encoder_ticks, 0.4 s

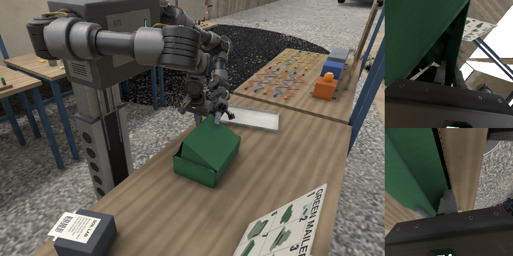R joints 92 -11 -115 104 -52 -8 110, 362 101 926, -1 23 -97, -100 -3 0, 0. L joints 44 54 -98 110 15 14 -18, 429 120 930, 33 -93 -16, 47 2 88, 16. Torso joints 819. Base. Camera 784 -698 1483, -41 73 -54, 86 50 2
3100,1925,735,3232,1458,1954,3303,0,2547,2663,932,3295,2215,2212,1847,16,819,0,0,2048

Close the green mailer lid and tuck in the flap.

3076,1912,708,3209,1478,1939,3290,0,2513,2646,926,3261,2259,2250,1757,16,819,0,0,2048
